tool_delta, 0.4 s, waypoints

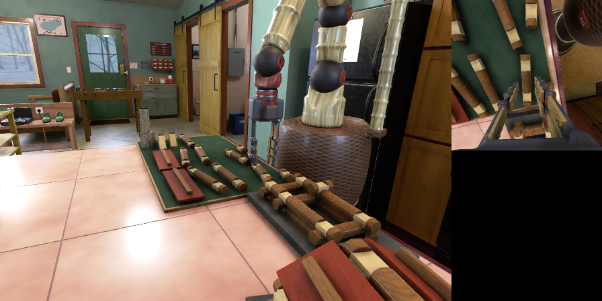R 117 263 767, 0 100 0, 98 0 19, 38. Camera 331, 0 30 95, 100 -1 0

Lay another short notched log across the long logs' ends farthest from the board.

R501500523
